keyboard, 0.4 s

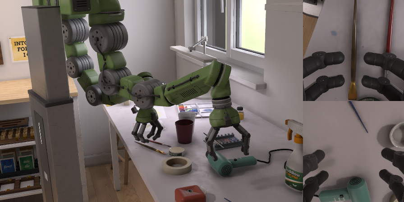R 224 509 1149, 13 99 -11, -99 13 -2, 82, tips 18 -49 146, 18 49 147, -18 49 147, -18 -49 147. L -45 614 1543, 0 100 0, 74 0 68, 24, tips 19 20 130, 18 -20 131, -18 -20 130, -18 20 130. Base. Camera 649, -1 27 96, 100 5 0

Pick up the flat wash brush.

L> f30
